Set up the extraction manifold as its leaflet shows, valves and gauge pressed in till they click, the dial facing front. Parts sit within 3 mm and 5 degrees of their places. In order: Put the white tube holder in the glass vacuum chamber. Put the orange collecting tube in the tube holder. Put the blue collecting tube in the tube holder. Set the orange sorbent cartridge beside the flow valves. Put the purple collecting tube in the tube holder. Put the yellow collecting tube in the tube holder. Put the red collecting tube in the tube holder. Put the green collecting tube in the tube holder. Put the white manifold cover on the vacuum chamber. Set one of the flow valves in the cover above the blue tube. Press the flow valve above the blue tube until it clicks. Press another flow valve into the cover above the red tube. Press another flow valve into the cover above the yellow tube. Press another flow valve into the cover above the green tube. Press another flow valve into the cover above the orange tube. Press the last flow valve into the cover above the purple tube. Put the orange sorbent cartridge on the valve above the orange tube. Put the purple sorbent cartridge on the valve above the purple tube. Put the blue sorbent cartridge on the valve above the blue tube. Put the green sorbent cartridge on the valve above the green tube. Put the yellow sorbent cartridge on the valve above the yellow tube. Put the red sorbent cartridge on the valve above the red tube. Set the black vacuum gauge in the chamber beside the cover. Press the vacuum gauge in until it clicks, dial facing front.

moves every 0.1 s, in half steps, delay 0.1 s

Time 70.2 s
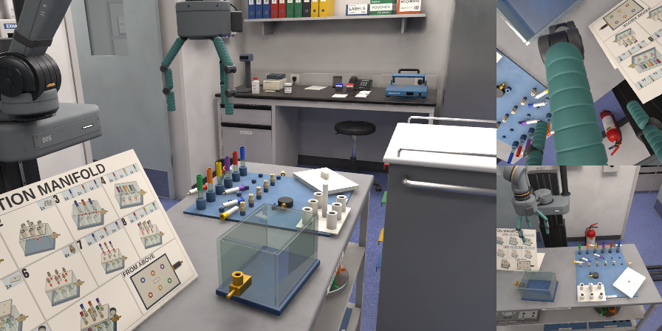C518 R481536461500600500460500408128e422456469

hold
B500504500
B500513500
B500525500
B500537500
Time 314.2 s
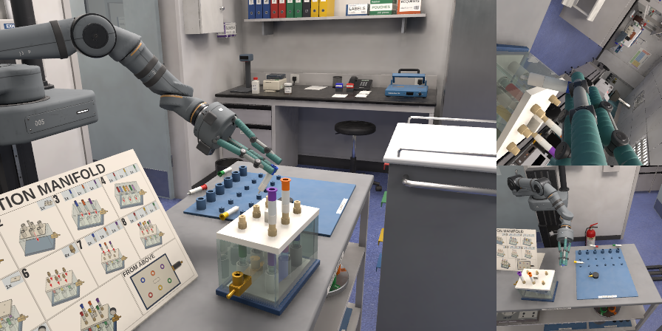C518 R514574484577546456558476578017e417501497

R516476438496522468500e532528494
R519474436494520468500e532532490
R519472434494520470500
R519470428496520470500
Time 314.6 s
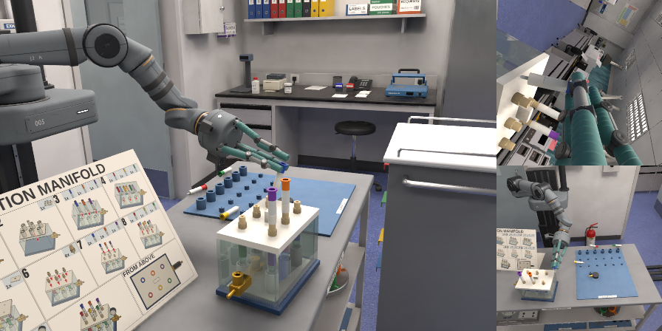C518 R517568470578525443562464569017e423506495

R519472428496518470500
R517474434496516474500
R512480448496512482500
R506490474
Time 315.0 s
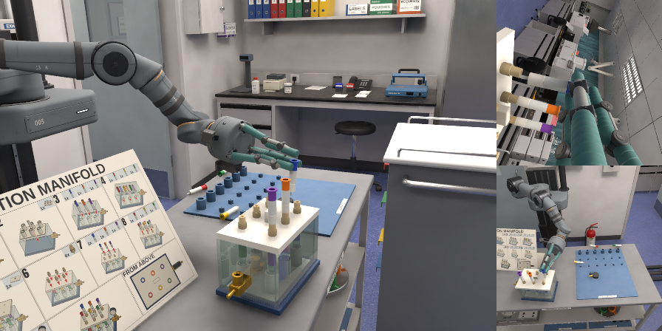C518 R521563457574509433563453562017e428515490

hold
R500498502500500498500
hold
hold
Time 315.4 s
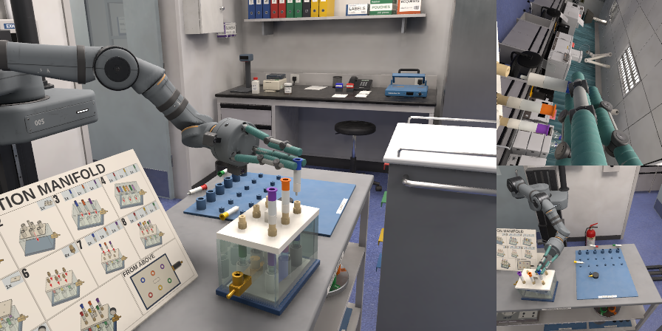C518 R522560452571504430562450560017e429517489

R500500500
R498500500
R498506500
R500514502502500498500
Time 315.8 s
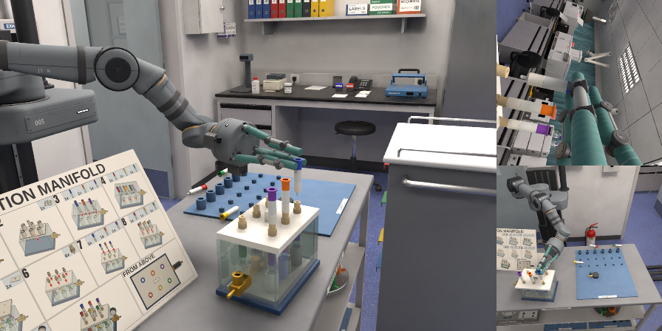C518 R522560452571504430562450560017e429517489

R500520502
R500520500
R500520498
R500518500
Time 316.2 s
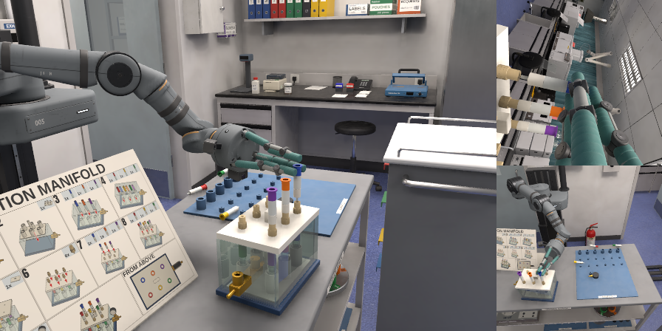C518 R522564452571504430561449560017e430520489

R500514500
R500506500
hold
hold
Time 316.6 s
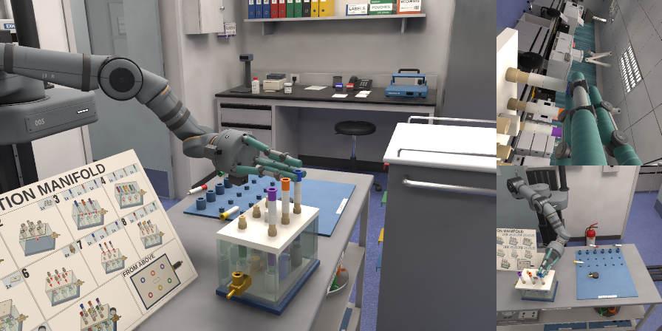C518 R522567452571503430561449560017e431522489

R500502500500500500510
hold
hold
hold
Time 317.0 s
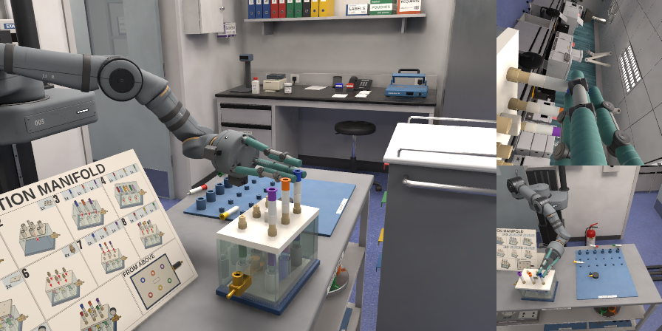C518 R522567452571503430561449560024e431523489

hold
hold
R484492516
R468486534502500500500
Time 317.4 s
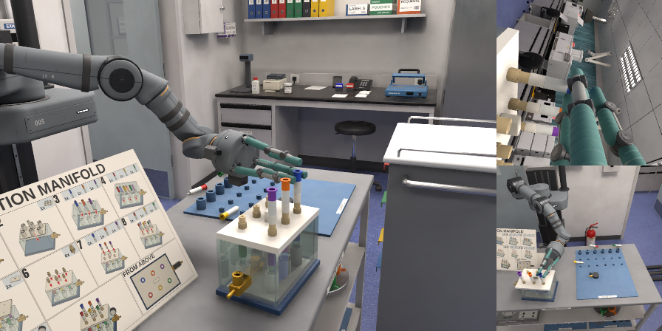C518 R522567452571503430561449560027e431523489

R464490558508504500500e482476540
R465502574516512502500e492484554
R473518592522516504500
R475528600524518504500
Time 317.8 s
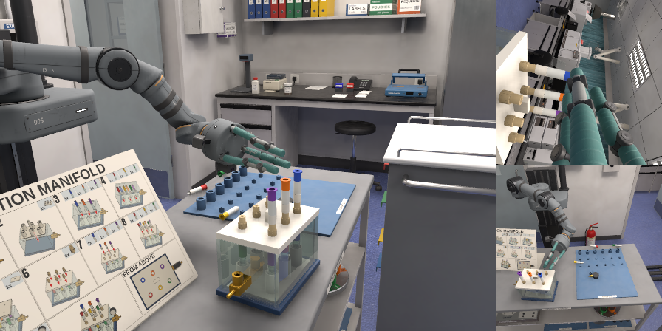C518 R515565463569508428563445555027e427518497

R475528602528518504500
R473530600530520504500
R473528598532520504500
R477528596532520504500e520504554
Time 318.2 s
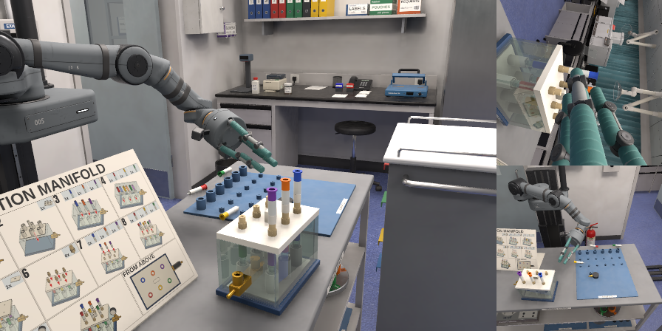C518 R508572488557528422572437530027e430517512

R479526592532520504500
R477526590532520506500
R477524586532520504500
R479526584532520504500
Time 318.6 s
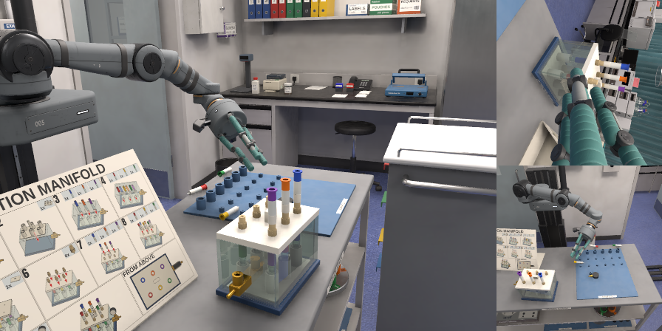C518 R503578508543548424577436503027e435517524

R479524584532520504500
R479524584532520504500
R479524584532518504500
R479524584532518504500
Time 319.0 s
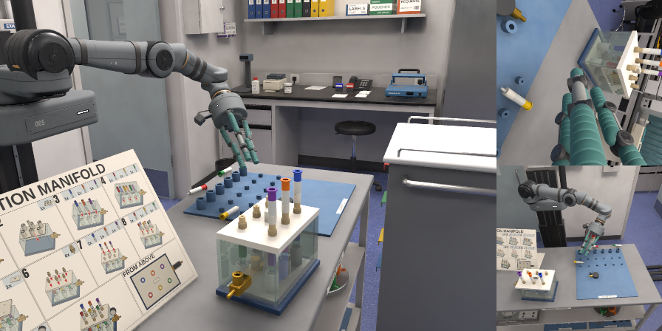C518 R499583527530566431577441476027e440516533

R479524584532520504500
R479524584532520504500e512514526
R481524586532518504500
R481524586532518504500e512498522
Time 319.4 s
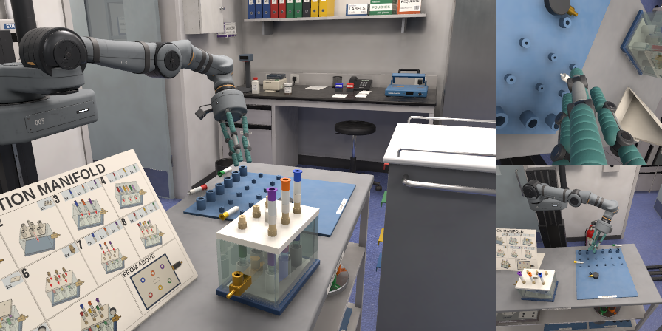C518 R495588543520580443574450455027e444517540

R479524588532518504500e510496522
R479524590532520504500e510496522
R479524594534520502500e508494522
R477524598534520502500e504498520
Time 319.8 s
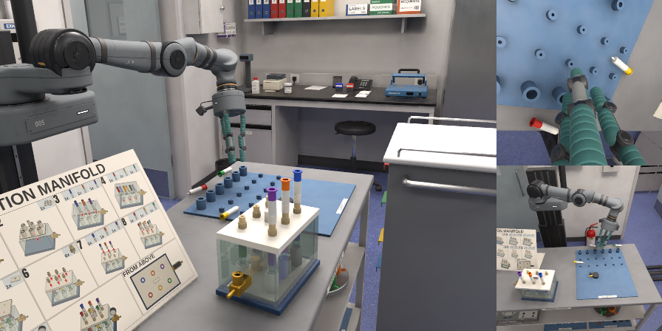C518 R490594565508593463565467432027e446517547

R477526602532518502500e500500522
R477526604532518502500e498508522
R477526606530518504500e498506526
R479526602528516502500e494514526
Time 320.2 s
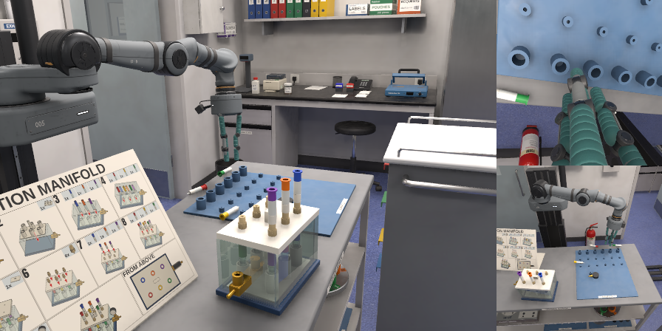C518 R485599585503598482556483419027e446517553

R481524588524512500500e492510522
R485518570518510500500e494506522
R494510538510506500500
hold
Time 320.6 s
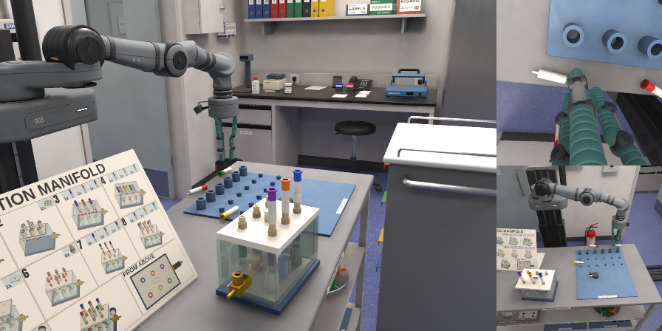C518 R480604606500600499547499412027e446519560

hold
hold
hold
hold
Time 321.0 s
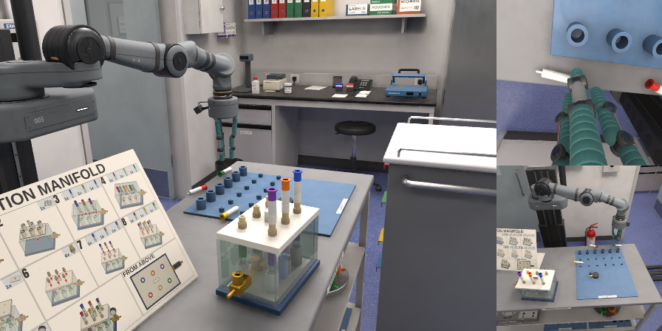C518 R480604606500600500547500412027e445519560

R490524504
R482546506
R478552506e490518508
R482544506
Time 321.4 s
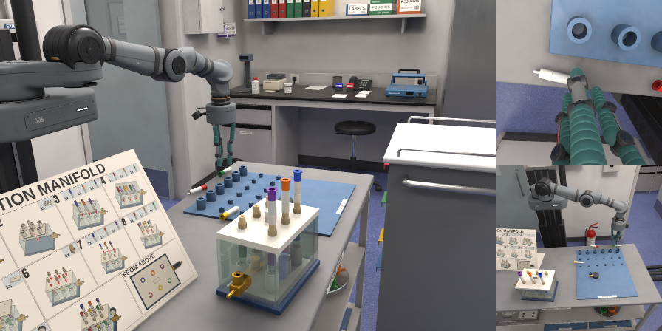C518 R478610607500600499547499412027e444523561

R488532504502500500500
R498522500
R500520498
R500520500
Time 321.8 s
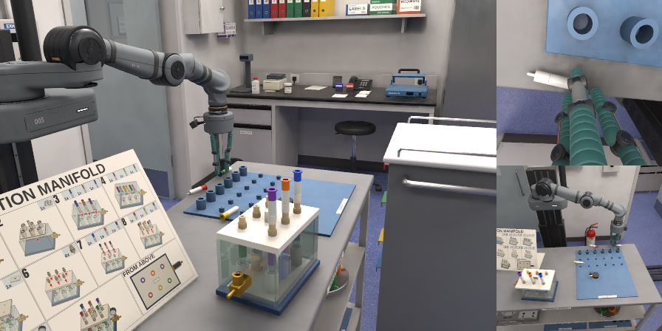C518 R476617607500600500547500412027e443526561

R500514502
hold
hold
R502500498500500500472
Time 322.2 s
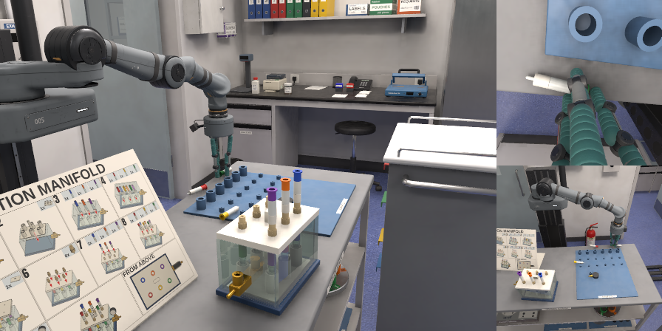C518 R475620607500600500547500412027e443527562

hold
hold
hold
hold
